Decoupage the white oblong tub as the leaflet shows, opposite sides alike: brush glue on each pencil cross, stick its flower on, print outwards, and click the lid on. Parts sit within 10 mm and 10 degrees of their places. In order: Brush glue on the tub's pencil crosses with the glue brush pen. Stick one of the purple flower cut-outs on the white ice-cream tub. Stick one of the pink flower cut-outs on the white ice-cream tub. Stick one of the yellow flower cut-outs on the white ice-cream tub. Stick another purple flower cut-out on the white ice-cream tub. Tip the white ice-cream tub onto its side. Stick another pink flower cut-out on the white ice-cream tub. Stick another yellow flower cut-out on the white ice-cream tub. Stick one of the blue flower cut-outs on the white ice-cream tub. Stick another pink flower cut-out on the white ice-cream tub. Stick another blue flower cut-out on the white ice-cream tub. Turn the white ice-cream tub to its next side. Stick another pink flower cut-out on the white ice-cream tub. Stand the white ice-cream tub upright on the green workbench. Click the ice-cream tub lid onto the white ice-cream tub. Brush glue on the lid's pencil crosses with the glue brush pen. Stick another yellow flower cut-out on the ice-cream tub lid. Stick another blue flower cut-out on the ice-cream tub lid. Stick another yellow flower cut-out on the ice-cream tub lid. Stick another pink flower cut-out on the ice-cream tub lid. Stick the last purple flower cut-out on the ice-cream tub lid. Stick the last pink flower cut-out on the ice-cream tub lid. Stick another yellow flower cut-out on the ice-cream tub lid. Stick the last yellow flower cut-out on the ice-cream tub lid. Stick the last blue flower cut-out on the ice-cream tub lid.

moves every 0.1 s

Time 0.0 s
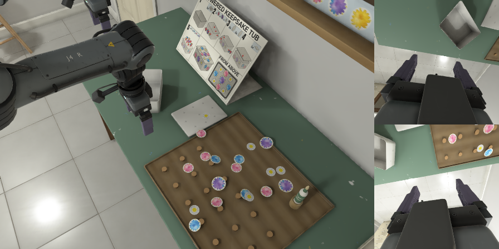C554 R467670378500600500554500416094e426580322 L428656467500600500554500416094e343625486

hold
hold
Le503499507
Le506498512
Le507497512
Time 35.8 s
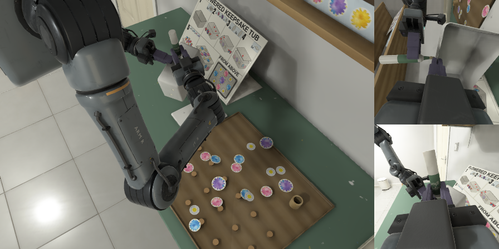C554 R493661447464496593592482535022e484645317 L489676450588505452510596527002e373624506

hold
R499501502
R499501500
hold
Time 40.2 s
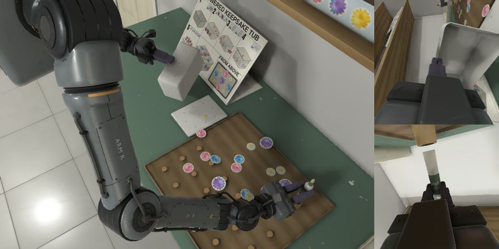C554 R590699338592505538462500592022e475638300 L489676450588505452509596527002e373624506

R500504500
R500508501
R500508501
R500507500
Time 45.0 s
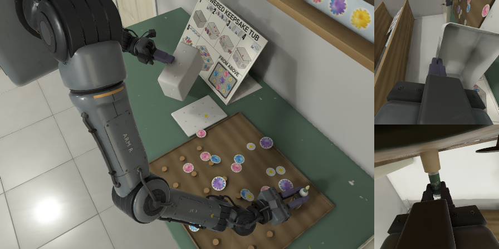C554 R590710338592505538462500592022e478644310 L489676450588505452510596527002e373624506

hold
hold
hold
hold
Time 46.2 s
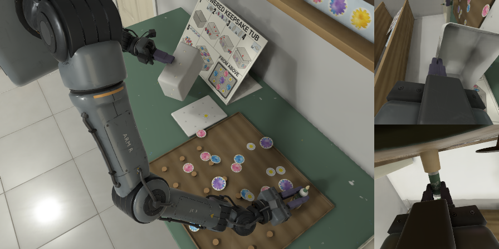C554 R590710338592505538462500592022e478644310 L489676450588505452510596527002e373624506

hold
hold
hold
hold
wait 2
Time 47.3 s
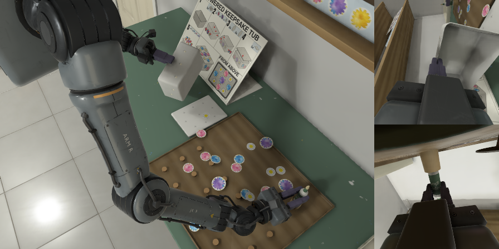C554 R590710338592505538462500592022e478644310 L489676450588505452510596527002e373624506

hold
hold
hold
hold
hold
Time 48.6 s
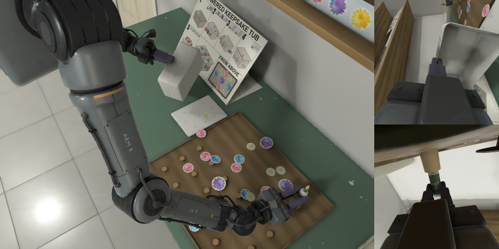C554 R590710338592505538462500592022e478644310 L489676450588505452510596527002e373624506

hold
hold
hold
hold
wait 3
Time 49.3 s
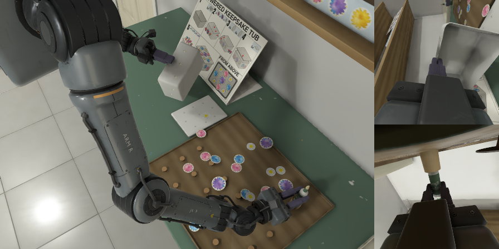C554 R590710338592505538462500592022e478644310 L489676450588505452510596527002e373624506

hold
hold
hold
R500501500499500500537
hold
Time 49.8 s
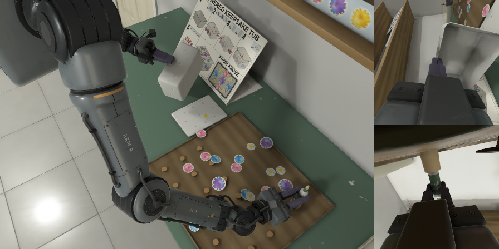C554 R590710338592505538462501592022e478644310 L489676450588505452509596527002e373624506

hold
hold
hold
hold
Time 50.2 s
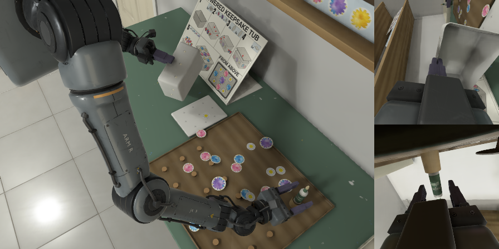C554 R590710338592505538462501592059e478644310 L489676450588505452509596527002e373624506

R499499500
R491497497
R482494492
R476486489
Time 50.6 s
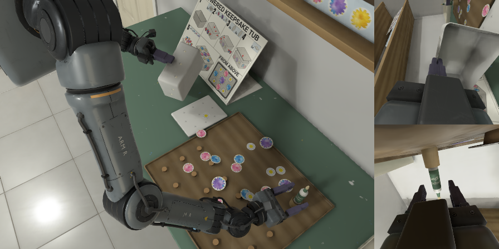C554 R585708336592506538462501592059e475642307 L489676450588505452509596527002e373624506

R476478490501500501500
R486485497506505509500e476487478
R499498505511512517500e482494490
R504504510513515521500e488498497
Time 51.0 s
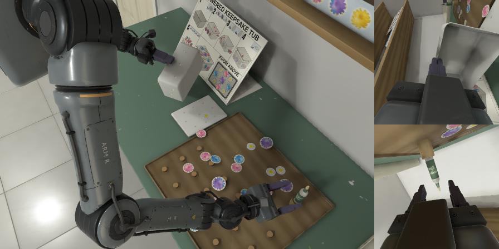C554 R580704335594516530471488595059e465637297 L489677450588505452509596527002e373624506

R504506509513515522500
R503506508513515523500
R502506508513515523500
R502506508513515522500
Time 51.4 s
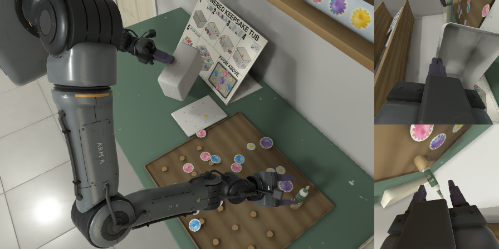C554 R581707340587547513507461592059e463637297 L489676450588505452509596527002e373624506

R501507509513515522500
R501506509513515523500
R501505508513516523500e509510515
R501505508513516522500e510514522
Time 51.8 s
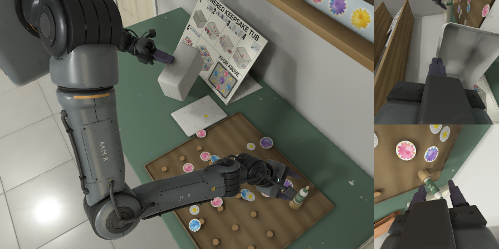C554 R582709343569572506543452576059e465640302 L489676450588505452510596527002e373624506

R500506509512517522500e514516529
R502506510510521520500e517518537
R504506511508525518500
R503507511507527518500
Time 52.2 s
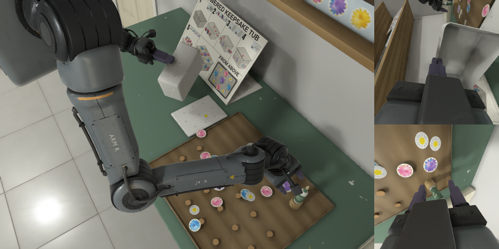C554 R583712348546589499578460548059e472648318 L489676450588505453509596527002e373624506

R503507509507527518500
R503507508507527518500
R502506508506527518500
R501506507506527517500
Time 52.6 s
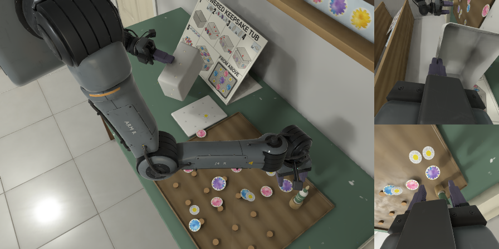C554 R584715351518598495598482507059e484651338 L489676450588505453509596527002e373624506

R500507506506526517500
R501512506505520513500
R503516506503513508500
R501512503501506504500
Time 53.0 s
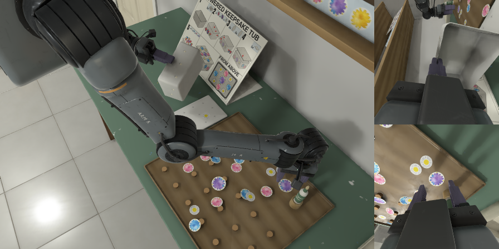C554 R584720354500600500598500479059e496647347 L489676450588505452509596527002e373624506

hold
R500500500500500500500
hold
R500501500
R496509501
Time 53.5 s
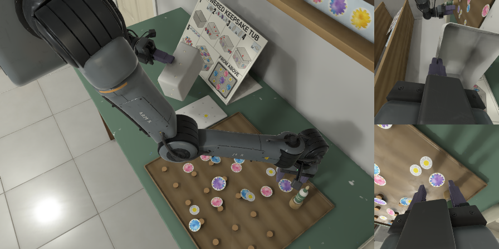C554 R584721354500600500598500479059e497647347 L489676450588505452509596527002e373624506

R492518503500499500500
R497518501
R507513497500501500500
R509510497
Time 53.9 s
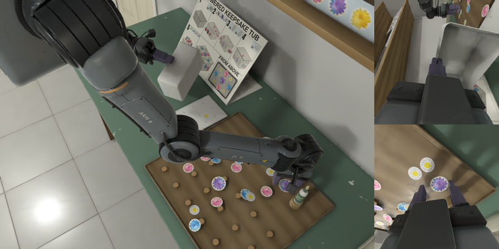C554 R584728354500600500598500479059e499646346 L489677450588505452509596527002e373624506

R504511499
R499508500
hold
hold
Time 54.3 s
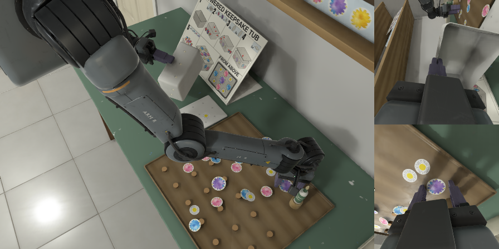C554 R585730354500600500598500479058e501645346 L489676450588505452509596527002e373624506

hold
hold
hold
hold
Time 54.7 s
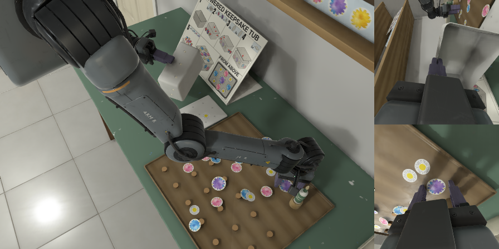C554 R585730354500600500598500479058e501645346 L489677450588505452509596527002e373624506

R499503501500500500486
hold
hold
hold
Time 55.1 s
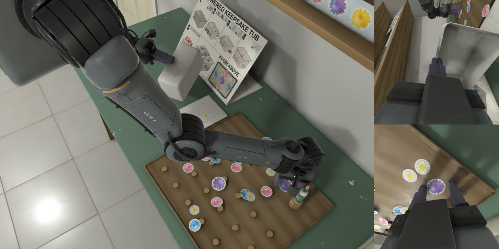C554 R585730354500600500598500479050e501645346 L489677450588505452510596527002e373624506

hold
hold
hold
R499503500500500500497
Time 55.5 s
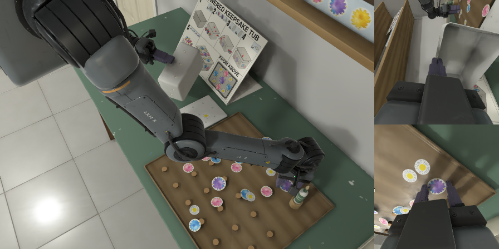C554 R585730354500600500598500479047e501645346 L489676450588505452510596527002e373624506

hold
hold
hold
hold
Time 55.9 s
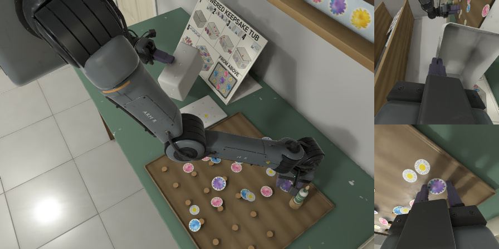C554 R585730354500600500598500479047e501645346 L489676450588505452510596527002e373624506

hold
hold
hold
hold
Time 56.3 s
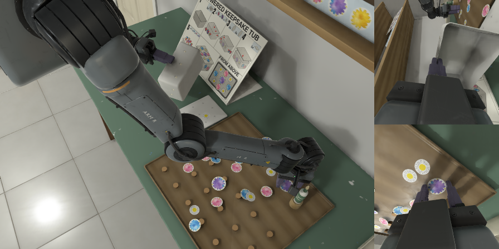C554 R585730354500600500598500479047e501645346 L489676450588505452509596527002e373624506

hold
hold
hold
hold
hold
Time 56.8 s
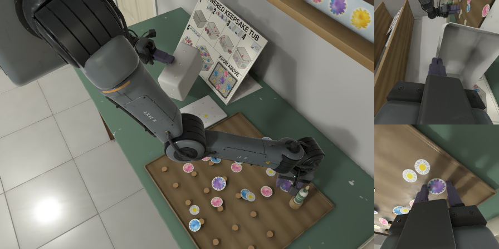C554 R585730354500600500598500479047e501645346 L489676450588505452510596527002e373624506

hold
hold
hold
hold
hold
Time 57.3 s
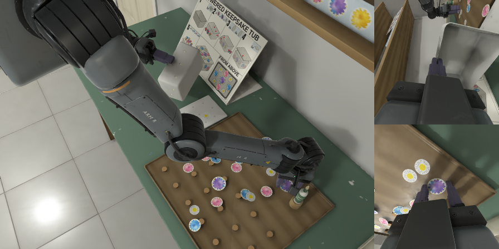C554 R585730354500600500598500479047e501645346 L489676450588505452510596527002e373624506

hold
hold
hold
hold
hold
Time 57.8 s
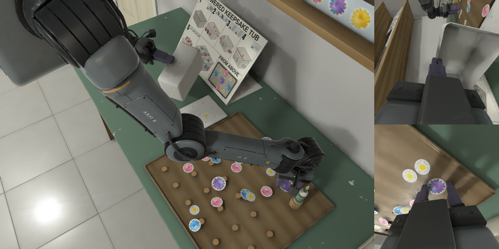C554 R585730354500600500598500479047e501645346 L489676450588505452510596527002e373624506

hold
hold
hold
R499493500
R498482502500500499500
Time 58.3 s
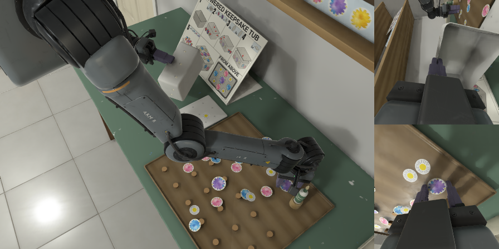C554 R585730354500600500598500479047e500645346 L489676450588505452510596527002e373624506

R495473511499497493500
R490470522497493488500
R484472533495489483500
R482473540494486478500e456509469
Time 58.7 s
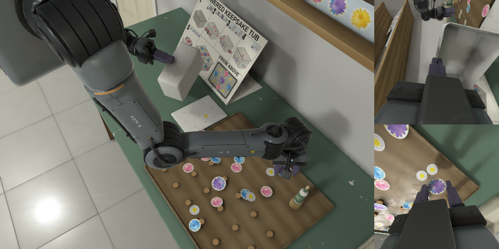C554 R582718361513599497598486486047e485651343 L489676450588505452510596527002e373624506

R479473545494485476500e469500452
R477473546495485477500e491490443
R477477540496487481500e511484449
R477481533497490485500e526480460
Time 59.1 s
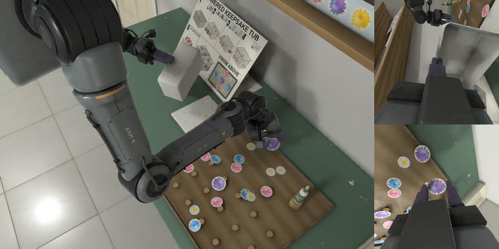C554 R571705382550586496586451512047e480648321 L489677450588505452509596527002e373624506

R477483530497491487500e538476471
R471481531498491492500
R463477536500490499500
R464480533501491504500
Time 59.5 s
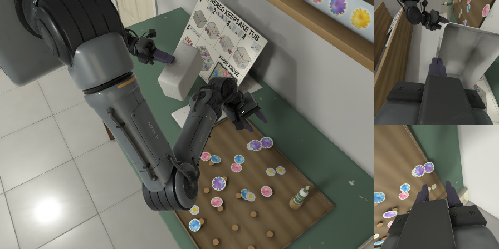C554 R558696396560580502577441524044e495639313 L489676450588504452510596527002e373624506

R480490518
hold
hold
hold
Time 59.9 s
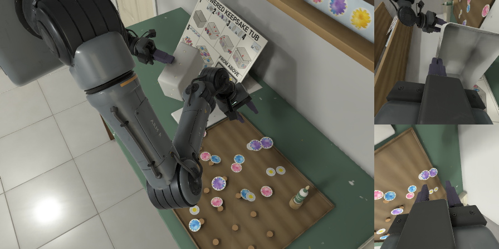C554 R553693401558581504578443527044e496639314 L489676450588505452509596527002e373624506

R499499500499498500514
R495496498492485501500
R490495495485471501500
R490500491482466502500
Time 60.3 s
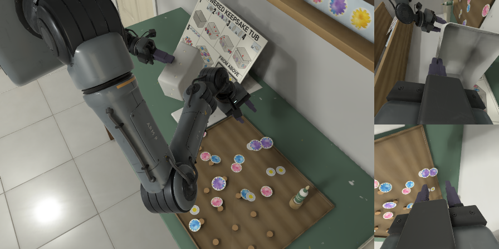C554 R551692400556583507569449551047e492639311 L489676450588505452510596527002e373624506

R493507488482465502500
R495513486482465502500
R495517482482465501500
R494519478482465501500
